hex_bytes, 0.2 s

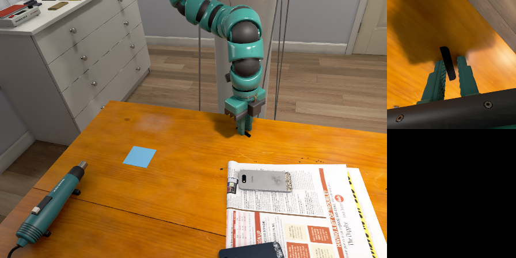R 97 554 616, 1 100 0, 80 -1 60, 19. Camera 1316, -7 66 75, 100 10 0

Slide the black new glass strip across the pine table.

7FA8B28028007F292BD48
